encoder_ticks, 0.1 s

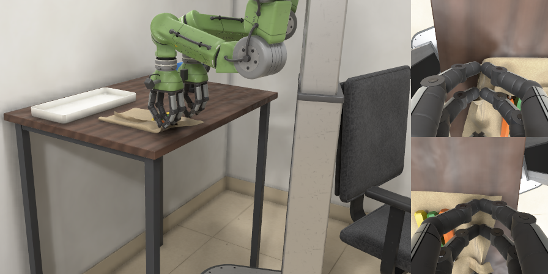R joints -41 -44 44 97 42 -120 -77, 246 -49 35, -2 1 -100, -93 35 2, 0, tips 18 -4 147, 18 5 148, -18 4 148, -18 -5 148. L joints -30 -29 24 106 134 129 -37, 291 75 34, -1 0 -100, 94 -35 -1, 0, tips 18 9 147, 18 -6 147, -18 -7 147, -18 8 147. Torso joints 840. Base. Camera -56 1344 441, 17 -93 -32, -98 -19 3
1582,1546,2544,3152,2522,686,1167,0,18,-4,147,18,5,148,-18,4,148,-18,-5,148,1707,1720,2324,3258,3574,3511,1631,0,18,9,147,18,-6,147,-18,-7,147,-18,8,147,840,0,0,2048

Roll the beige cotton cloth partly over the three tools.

1639,1559,2571,3133,2573,633,1144,0,18,14,136,18,-23,131,-18,-23,131,-18,23,131,1713,1751,2360,3212,3522,3592,1572,0,18,-10,137,18,21,132,-18,20,132,-18,-18,132,841,0,0,2048
